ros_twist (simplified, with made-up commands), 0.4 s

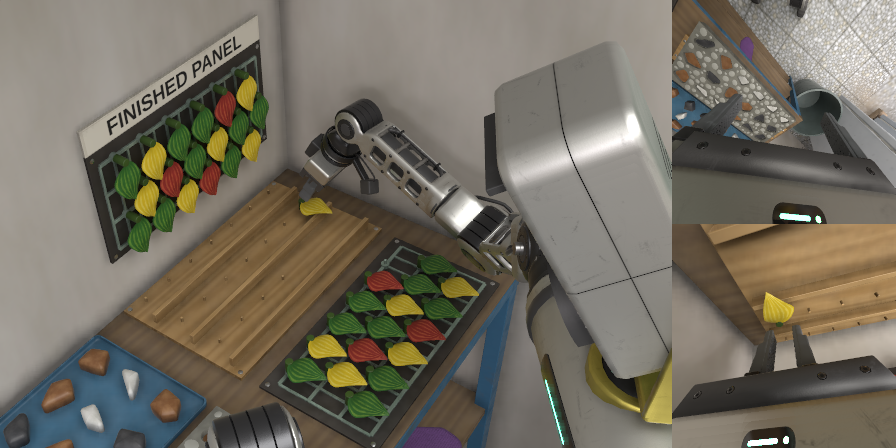R 339 -705 69, 38 -27 -88, 59 81 1, 24. L 385 123 299, 0 0 -100, 0 100 0, 110. Base. Camera 337 470 1042, -3 -74 -67, -100 4 -1

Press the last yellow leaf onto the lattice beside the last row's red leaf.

right_twist: {linear: {x: 0.009, y: -0.028, z: -0.001}, angular: {x: 0.06, y: 0.13, z: -0.01}}
right_gripper: {position: 0.024}
left_twist: {linear: {x: 0.000, y: 0.000, z: 0.000}, angular: {x: 0.00, y: 0.00, z: 0.00}}
left_gripper: {position: 0.110}
cmd_vel: {linear: {x: 0.000, y: 0.000}, angular: {z: 0.000}}
